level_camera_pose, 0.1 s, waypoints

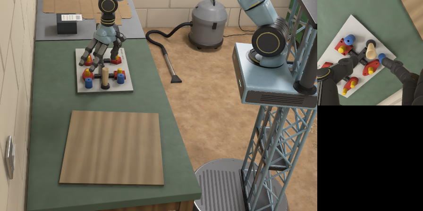R -148 998 1621, 0 100 1, -64 0 -76, 50, tips 0 -38 176, 30 122 159, 0 36 178, -30 124 157. Base. Camera 2031, 5 61 79, 100 -9 0
R463750655500600501436500424050t500500500i500500500m500500500r500500500 B500500500

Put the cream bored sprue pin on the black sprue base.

R469741654501600500435501424056t500496500i500503497m500502500r500499501
